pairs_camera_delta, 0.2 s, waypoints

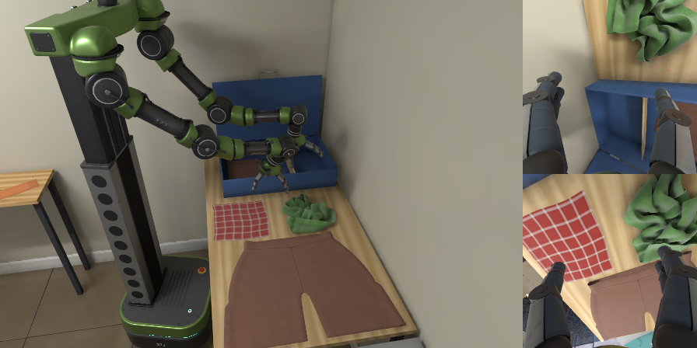R 40 65 1623, 5 80 60, 99 3 -11, 126, tips 0 -75 146, 12 74 147, -12 74 147. L 210 -68 1708, 49 73 48, -87 36 35, 126, tips 0 75 145, 12 -74 147, -12 -74 147. Base. Camera 1963, -1 -81 -59

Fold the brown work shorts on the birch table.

R: position x=-10 y=+50 z=-1 rotation rx=+1.3 ry=+1.5 rz=-2.9 | L: position x=-15 y=+3 z=-4 rotation rx=+0.0 ry=+0.5 rz=+0.9
